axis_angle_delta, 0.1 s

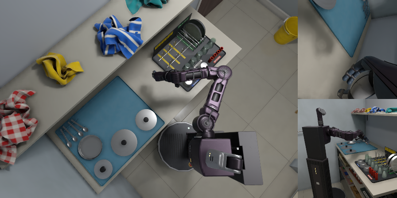R 284 -516 171, 1 -65 -76, 93 28 -22, 18, tips 12 24 104, 17 54 106, 3 55 106, -11 55 102, -23 57 92. Base. Camera 360 -102 1290, -1 -21 -98, -100 1 0

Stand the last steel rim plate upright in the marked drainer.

position: 4.1 4.1 -0.5; rotation: 0.90 -0.38 0.21 5.0; gripper: 1.9; thumb: 0.0 0.0 0.0; index: 0.0 0.0 0.0; middle: -0.1 0.0 0.0; ring: 0.0 0.0 0.0; little: 0.0 0.0 0.0
base: 0.0 0.0 0.0
